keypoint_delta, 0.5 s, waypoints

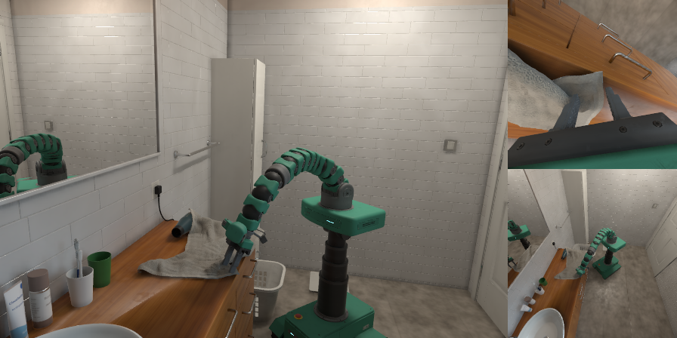R -73 586 1102, -37 92 -16, 48 4 -88, 48. Camera 799, 1 20 98, 100 -3 0

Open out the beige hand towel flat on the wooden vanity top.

R500516498
